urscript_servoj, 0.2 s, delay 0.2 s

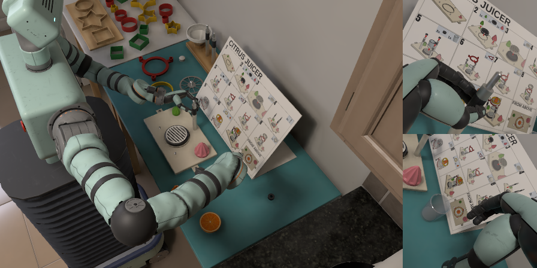R joints -11 106 -2 113 132 -40 -26, 392 -398 992, 0 1 -100, 76 65 0, 65, tips 12 0 104, 17 78 106, 4 78 105. L joints 24 22 -54 108 -17 -39 147, 435 -79 927, 25 -94 -22, -97 -26 0, 10, tips 13 -27 104, 16 -49 104, 4 -50 104. Torso joints 282. Base. Camera 33 -878 1999, 28 52 -81, 88 -48 -1
servoj([-0.1999, 1.8545, -0.0304, 1.9666, 2.3045, -0.6960, -0.4495]) # right
rq_move(48) # right
set_thumb([0.012, 0.000, 0.104]) # right
set_index([0.017, 0.078, 0.106]) # right
set_middle([0.004, 0.078, 0.105]) # right
servoj([0.4181, 0.3759, -0.9427, 1.8853, -0.2919, -0.6736, 2.5647]) # left
rq_move(224) # left
set_thumb([0.013, -0.027, 0.104]) # left
set_index([0.016, -0.049, 0.104]) # left
set_middle([0.004, -0.050, 0.104]) # left
set_torso([0.282])
set_base([0.000, 0.000, 0.0000])

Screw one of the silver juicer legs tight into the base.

servoj([-0.2160, 1.8584, -0.0170, 1.9670, 2.3089, -0.6915, -0.4547]) # right
rq_move(49) # right
set_thumb([0.013, 0.000, 0.104]) # right
set_middle([0.004, 0.079, 0.106]) # right
servoj([0.5833, 0.5285, -1.0278, 1.8321, -0.1628, -0.4060, 2.5114]) # left
rq_move(255) # left
set_thumb([0.016, -0.055, 0.091]) # left
set_index([0.017, -0.031, 0.096]) # left
set_middle([0.004, -0.041, 0.100]) # left
set_base([0.000, 0.000, -0.0001])
